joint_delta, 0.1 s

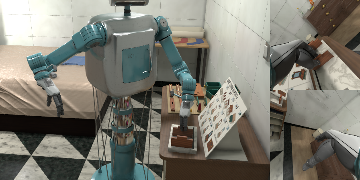R joints -46 31 74 124 79 -81 -23, 188 -541 239, 0 1 -100, 100 -1 0, 96, tips 15 -12 123, 21 106 124, 4 106 125. L joints 34 12 -46 85 33 -60 -9, 478 6 72, 3 0 -100, -62 78 -2, 5, tips 15 -35 123, 21 -55 125, 4 -55 124. Torso joints 398. Base. Camera 1348 -1089 832, -70 61 -38, 66 75 1

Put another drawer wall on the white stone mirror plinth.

R500500502501501499501500t500500500i500500500 L497503501511498495503495t500501500i500501500m500501500
